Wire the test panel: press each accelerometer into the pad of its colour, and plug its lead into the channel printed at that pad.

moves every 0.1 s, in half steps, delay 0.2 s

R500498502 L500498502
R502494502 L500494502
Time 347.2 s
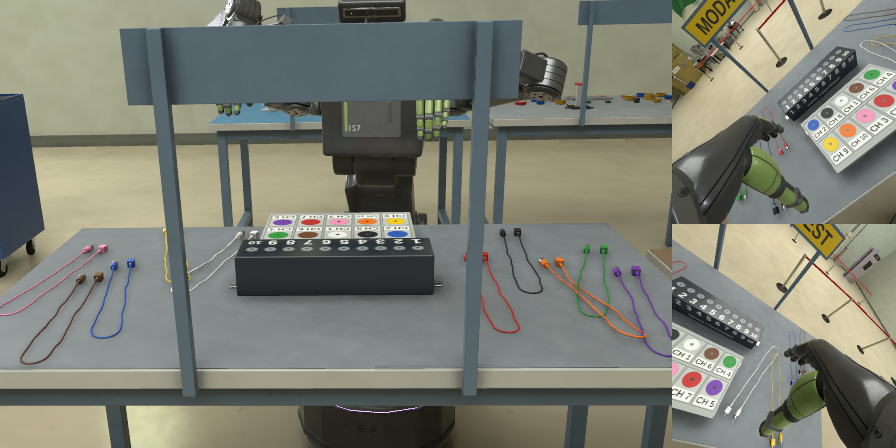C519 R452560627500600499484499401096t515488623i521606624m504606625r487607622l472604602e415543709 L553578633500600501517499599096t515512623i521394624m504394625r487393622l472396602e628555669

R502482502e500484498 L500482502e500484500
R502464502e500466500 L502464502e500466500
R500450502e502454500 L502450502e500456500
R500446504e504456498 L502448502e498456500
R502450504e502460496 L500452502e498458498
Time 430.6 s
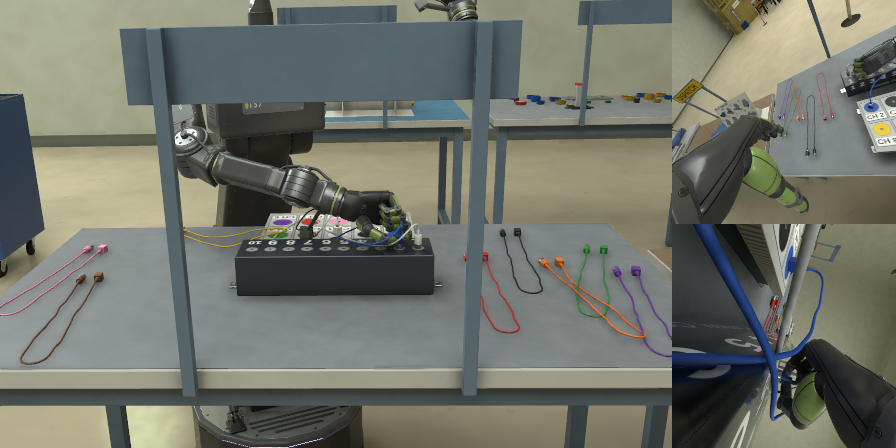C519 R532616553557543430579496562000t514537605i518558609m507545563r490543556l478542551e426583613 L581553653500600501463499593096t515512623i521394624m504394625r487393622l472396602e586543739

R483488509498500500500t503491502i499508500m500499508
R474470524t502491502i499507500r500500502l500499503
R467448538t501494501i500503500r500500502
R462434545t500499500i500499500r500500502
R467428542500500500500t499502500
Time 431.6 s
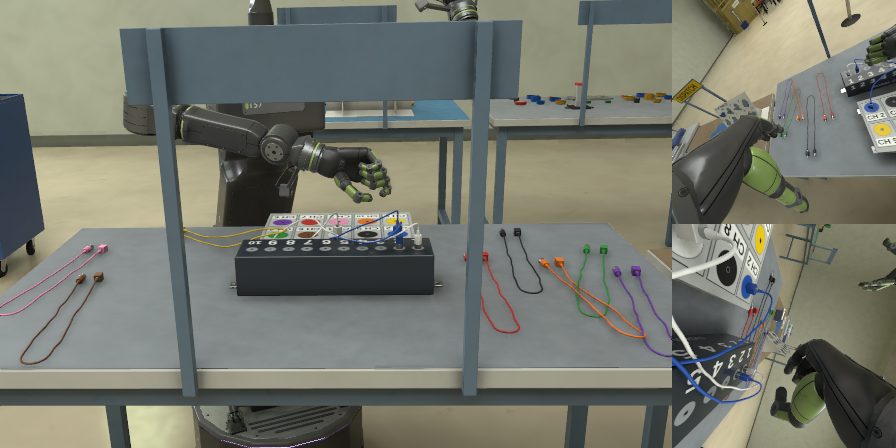C519 R522595565557542430579497562011t518529607i518565608m507543574r490540566l479539559e406558603 L581553653500600501463499593096t515512623i521394624m504394625r487393622l472396602e586543740

hold
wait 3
R498496504
hold
hold
hold
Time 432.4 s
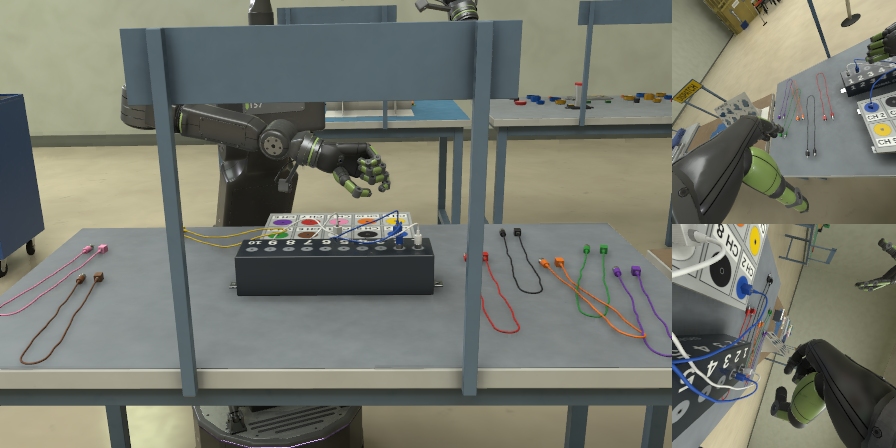C519 R522594565557542430579496562010t518529607i518565608m507543574r490540566l479539559e406555603 L581553653500600501463499593096t515512623i521394624m504394625r487393622l472396602e586543740

B501497500
B505486500
R494498502 B511472501
B516459501
B520451501
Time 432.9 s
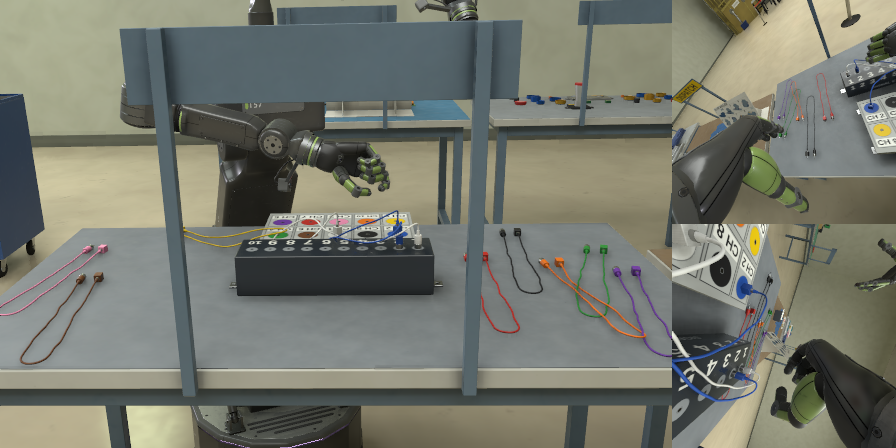C519 R521593564557542430579497562010t518529607i518565608m507543574r490540566l479539559e404555601 L581554653499600501463499593096t515512623i521394624m504394625r487393622l472396602e585543738

B521446500
B521448501
B518455501
R507494511498500502500 B514465501
R507494511 B508478500
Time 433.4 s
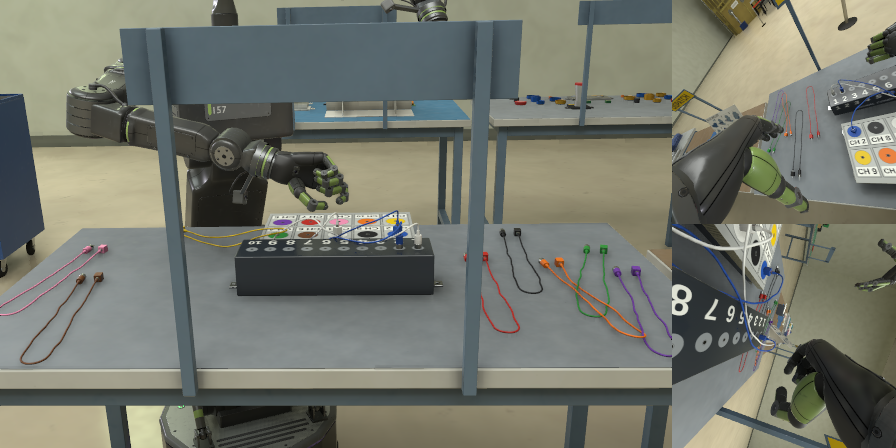C519 R499594544557543430578496562010t518529607i518565608m507543574r490540566l479539559e384555582 L558553631500600501463499593096t515512623i521394624m504394625r487393622l472396602e565543719

hold
hold
hold
hold
hold
